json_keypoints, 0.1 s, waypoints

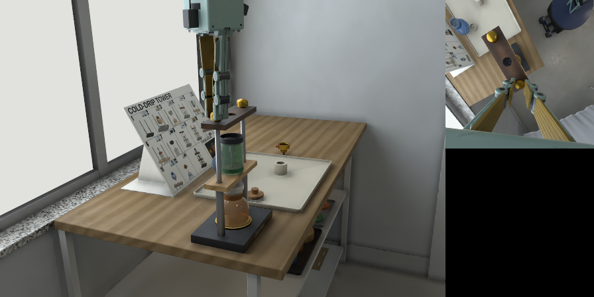R 894 305 333, 0 0 -100, -80 61 0, 26. Camera 482 1164 546, 40 -86 -31, -91 -41 -3
{"arm": {"points": [893.8, 305.0, 453.4, 912.1, 291.2, 333.4, 875.5, 319.1, 333.4]}}

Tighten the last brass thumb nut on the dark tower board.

{"arm": {"points": [893.7, 304.9, 453.5, 901.9, 299.2, 333.5, 885.7, 311.1, 333.5]}}
